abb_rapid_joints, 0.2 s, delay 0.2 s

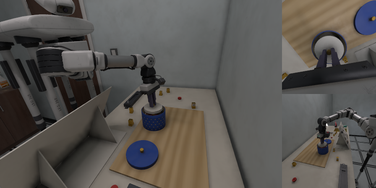R joints 61 108 -92 119 -81 79 -108, 687 -16 136, 10 -3 -99, -27 -96 1, 15. Torso joints 671. Base. Camera 874 -580 461, -37 84 -40, 93 37 -9
MoveAbsJ [61.2,107.7,-91.6,118.5,-81.1,78.7,-107.6], vmax, fine, tool0;
g_MoveTo 14.9;
Set_torso [670.7];
Set_base [0.0,0.0,0.0];

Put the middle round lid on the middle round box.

MoveAbsJ [60.4,105.4,-95.6,119.0,-85.1,76.3,-106.4], vmax, fine, tool0;
g_MoveTo 12.1;
Set_base [-0.1,0.0,0.0];
